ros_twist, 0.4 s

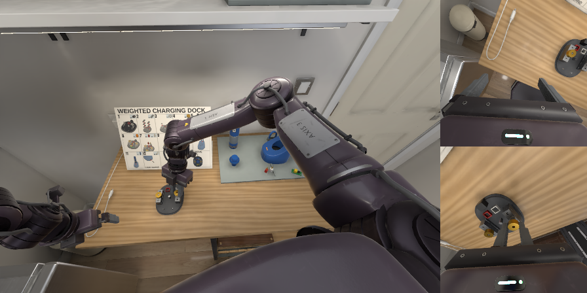R 469 14 63, -22 26 -94, -76 -65 0, 23. L 412 270 135, 24 0 -97, 0 -100 0, 110. Base. Camera 129 -29 674, 61 -27 -75, -40 -92 0

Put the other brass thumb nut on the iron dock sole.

right_twist: {linear: {x: 0.000, y: -0.001, z: -0.018}, angular: {x: 0.01, y: 0.00, z: 0.00}}
right_gripper: {position: 0.000}
left_twist: {linear: {x: 0.000, y: 0.000, z: 0.000}, angular: {x: 0.00, y: 0.00, z: 0.00}}
left_gripper: {position: 0.110}
cmd_vel: {linear: {x: 0.000, y: 0.000}, angular: {z: 0.000}}
